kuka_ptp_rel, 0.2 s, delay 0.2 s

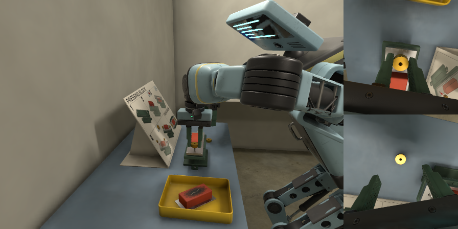R joints 121 16 -80 104 -89 100 -119, 444 -16 906, 0 0 -100, -46 89 0, 72. L joints -33 132 68 113 -77 81 149, 479 230 905, 1 1 -100, 100 -3 1, 25. Torso joints 331. Base. Camera 387 916 1229, 23 -93 -30, -97 -23 -3

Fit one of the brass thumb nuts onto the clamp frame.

R: PTP_REL {A1 -0.01, A2 -0.01, A3 -0.01, A4 -0.05, A5 -0.01, A6 0.00, A7 -0.04}
L: PTP_REL {A1 -0.06, A2 0.14, A3 -0.03, A4 -0.01, A5 -0.02, A6 -0.10, A7 0.12}
L: GRIP(18.6)
